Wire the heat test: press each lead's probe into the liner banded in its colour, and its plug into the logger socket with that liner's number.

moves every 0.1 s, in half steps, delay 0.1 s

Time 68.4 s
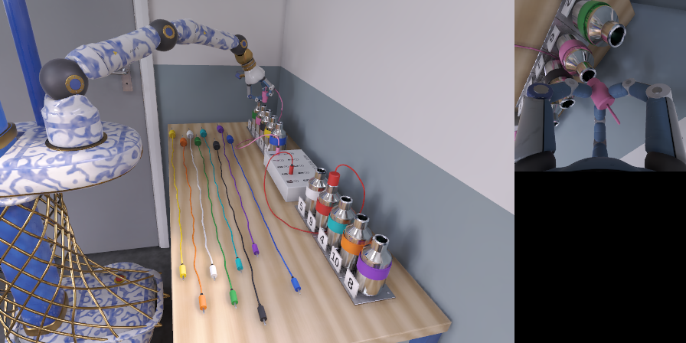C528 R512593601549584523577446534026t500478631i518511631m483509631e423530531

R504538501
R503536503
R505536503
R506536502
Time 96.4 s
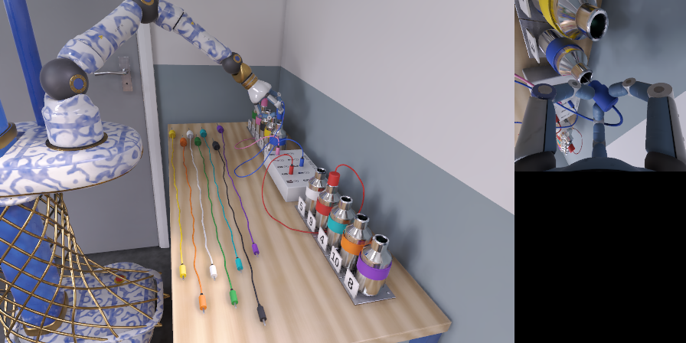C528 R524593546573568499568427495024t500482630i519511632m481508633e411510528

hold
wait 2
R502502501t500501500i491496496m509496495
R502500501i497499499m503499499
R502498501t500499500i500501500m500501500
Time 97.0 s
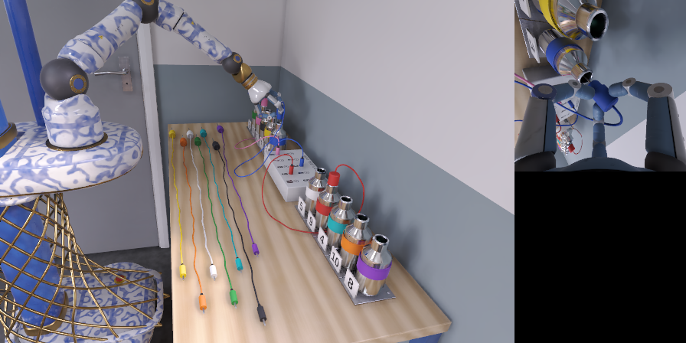C528 R524593546573568499568427495024t500482630i519511632m481508633e411509528

R500500500499500502500t500499500i501501500m499501500
R504498501501500513500t500498500i501501500m498501500
R508494500501500525500t500497500i502501500m498501500
R511490499500500531500t500494501i505503500m495504500
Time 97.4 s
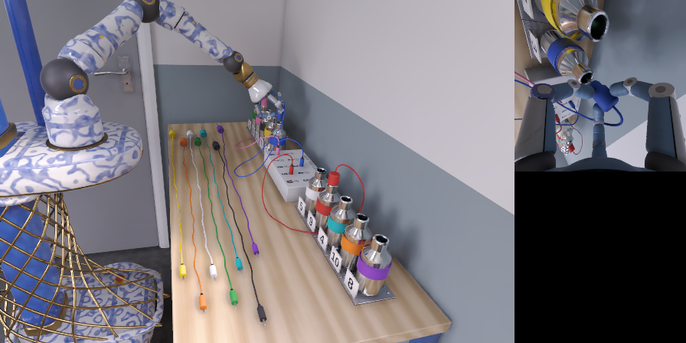C528 R525593546570571499571430495028t500481630i521511632m479509633e413508526

R509488498500500531500t500493501i505504500m496504500
R504490499501500519500t500494502i503502500m498504500
Ri500501500
R500498500t500498501
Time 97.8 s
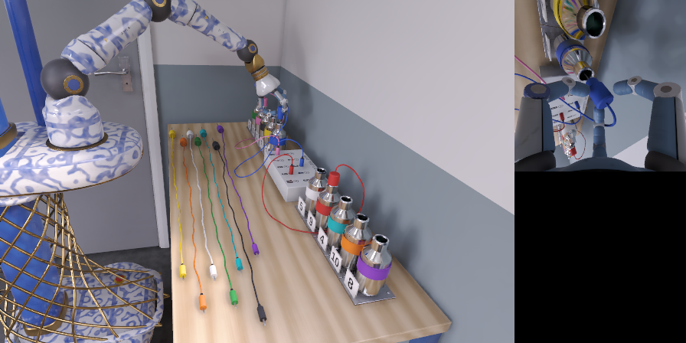C528 R526591546555584499583445495039t500474631i525515632m475512633e423507516

Rt500504500i498499500m503499499
Rt500506500i496498500m505498499
Rt500505500m505498500
Rt500503500i496498500m504498500
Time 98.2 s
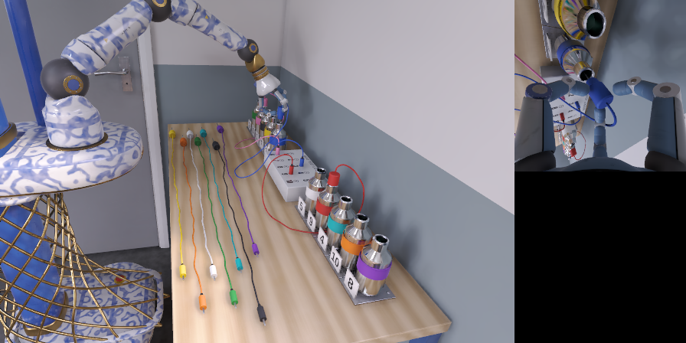C528 R526591546555584499584445495036t500476632i524514632m477513632e423507516

Rt500497500i496497500m504498500
Ri496497500m501500500
Rt500503498i494496497m507496496
Rt500514492i482490487m518490486
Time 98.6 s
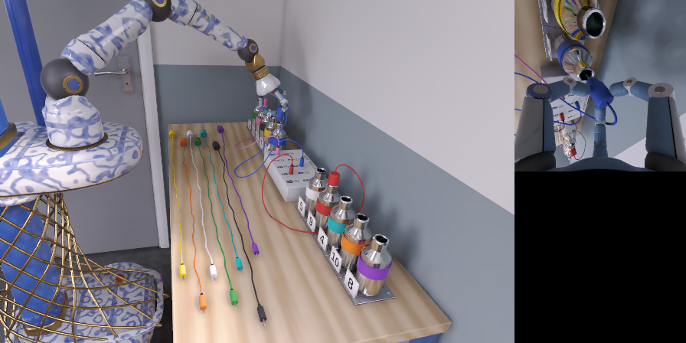C528 R526591546555584499584445495031t500475632i520511633m480511633e423507516

Rt500523486i473485476m528484475
Rt500522485i473485475m528485474
Rt500521487i474486477m527486477
Rt500523485i472484474m529484474
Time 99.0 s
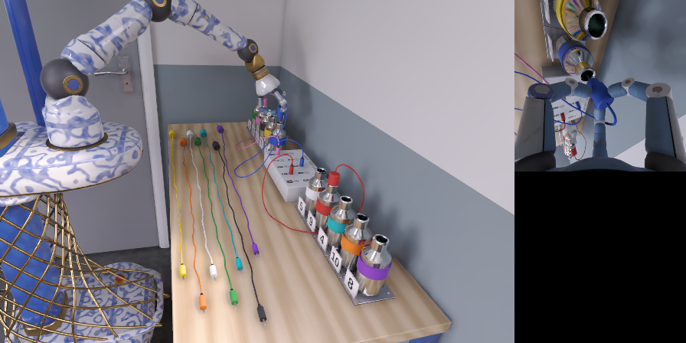C528 R525591546554584499584446495026t500478631i518510631m482509631e423507516

Rt500523484m529484473
Rt500524484
Ri471484474
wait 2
R504508501
R504518501
R504528501
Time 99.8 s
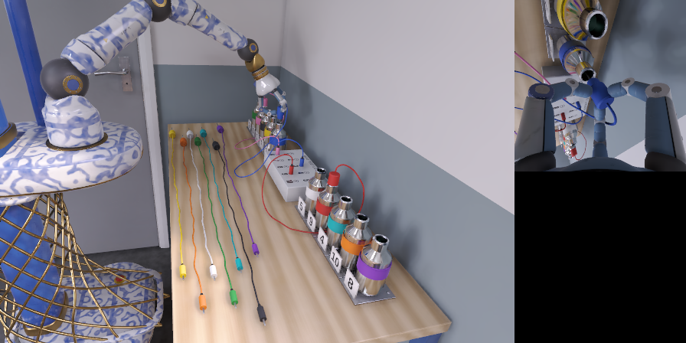C528 R525591546554584499584446495025t500479631i518510632m482510632e423507516

R504534501
R504532501
R504532501
R506532500
